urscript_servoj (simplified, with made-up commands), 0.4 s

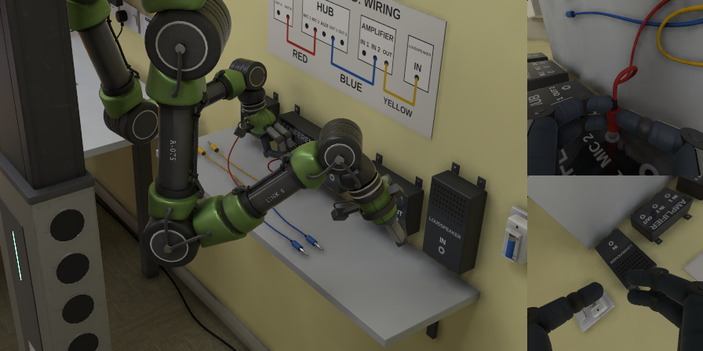R joints 42 -12 142 0 -98 -92, 410 -393 259, 72 22 -66, 23 82 53, 23, tips 0 -21 129, 12 19 131, -12 19 131. L joints 8 11 87 9 -90 -94, 565 163 73, 14 -74 -66, 6 67 -74, 3, tips 0 9 125, 12 -10 130, -12 -13 132. Torso joints 682. Base. Camera -519 -1276 1070, 50 71 -50, 82 -57 1
right: servoj([0.7292, -0.2043, 2.4815, 0.0053, -1.7083, -1.6072])
right: rq_move(208)
right: set_thumb([0.000, -0.021, 0.129])
right: set_index([0.012, 0.019, 0.131])
right: set_middle([-0.012, 0.019, 0.131])
left: servoj([0.1345, 0.1911, 1.5164, 0.1582, -1.5786, -1.6431])
left: rq_move(249)
left: set_thumb([0.000, 0.009, 0.125])
left: set_index([0.012, -0.010, 0.130])
left: set_middle([-0.012, -0.013, 0.132])
set_torso([0.682])
set_base([0.000, 0.000, 0.0000])

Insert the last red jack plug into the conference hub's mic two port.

right: set_index([0.012, 0.020, 0.131])
right: set_middle([-0.012, 0.020, 0.131])
left: servoj([0.1368, 0.2021, 1.5079, 0.1600, -1.5748, -1.6416])
left: rq_move(255)
left: set_thumb([0.000, -0.011, 0.110])
left: set_index([0.012, 0.009, 0.117])
left: set_middle([-0.012, 0.009, 0.116])
set_base([0.000, 0.000, 0.0003])
